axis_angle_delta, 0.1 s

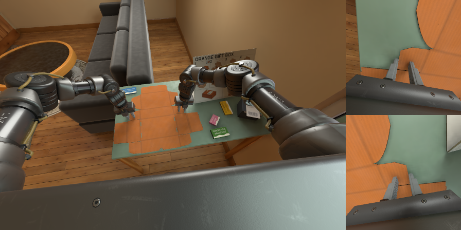R 583 -116 14, -1 8 -100, 6 -100 -8, 29. L 563 221 14, 0 -9 -100, 6 -99 9, 28. Base. Head -6 58. Camera 117 -8 705, 53 -5 -85, -10 -99 0

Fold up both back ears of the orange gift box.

right position: 0.4 0.8 0.5; rotation: 0.94 -0.08 0.35 0.8; gripper: 2.9
left position: 0.6 0.1 0.5; rotation: -0.98 -0.15 -0.12 0.5; gripper: 2.7
